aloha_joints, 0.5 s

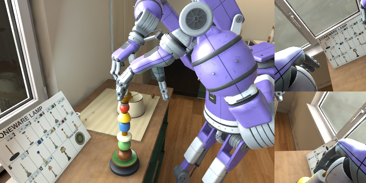R joints 157 22 -121 107 97 -53 71, 479 3 439, -1 3 -100, 98 20 0, 16, tips 14 30 124, 24 62 125, 6 61 125, -10 43 56. L joints 94 47 -31 102 75 -105 17, 492 230 482, 0 0 -100, -91 42 -1, 96, tips 15 12 123, 21 -106 124, 4 -106 125, -13 -107 122. Torso joints 492. Base. Camera 675 669 722, -31 -84 -44, -94 34 3
[1.644, 0.826, -0.539, 1.785, 1.307, -1.828, 0.292, 1.00, 0.015, 0.012, 0.123, 0.021, -0.106, 0.124, 0.004, -0.106, 0.125, -0.013, -0.107, 0.122, 2.744, 0.379, -2.120, 1.870, 1.693, -0.930, 1.245, 0.17, 0.014, 0.030, 0.124, 0.024, 0.062, 0.125, 0.006, 0.061, 0.125, -0.010, 0.043, 0.056, 0.492, 0.000, 0.000, 0.000]

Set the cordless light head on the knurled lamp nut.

[1.646, 0.825, -0.539, 1.785, 1.307, -1.829, 0.292, 1.00, 0.015, 0.012, 0.123, 0.021, -0.106, 0.124, 0.004, -0.106, 0.125, -0.013, -0.107, 0.122, 2.581, 0.094, -1.946, 1.568, 1.740, -1.684, 2.158, 0.01, 0.017, 0.046, 0.119, 0.022, 0.054, 0.122, 0.006, 0.053, 0.122, -0.010, 0.042, 0.056, 0.492, 0.000, 0.000, 0.000]
